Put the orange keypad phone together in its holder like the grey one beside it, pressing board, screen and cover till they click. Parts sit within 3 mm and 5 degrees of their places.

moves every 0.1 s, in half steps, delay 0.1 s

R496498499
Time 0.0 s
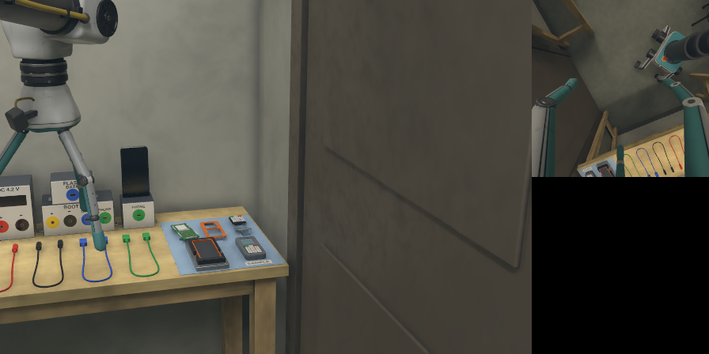C517 R426585471500600500422500562175t500404700i583548700m417548700e406500384

B501499503
B504496510
B509491520
B515486531
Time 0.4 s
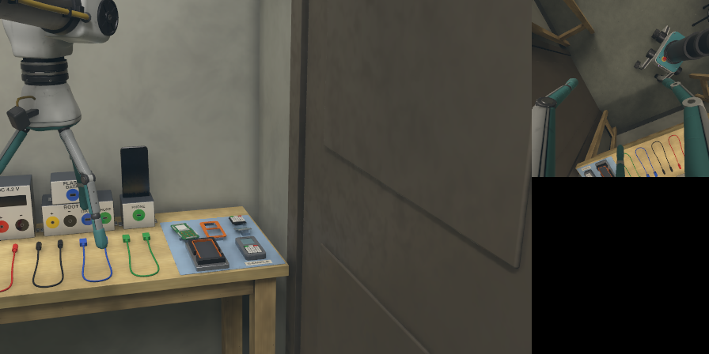C517 R426585475500600500420500560175t500404700i583548700m417548700e410501388

B520482542
B524479551
B527476559
B531473566
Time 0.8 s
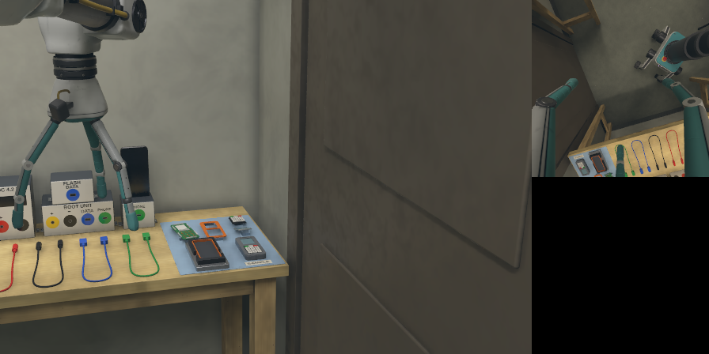C517 R433586494500600500413500549175t500404700i583548700m417548700e428501406

B534471573
B537469578
B539468582
B540466585
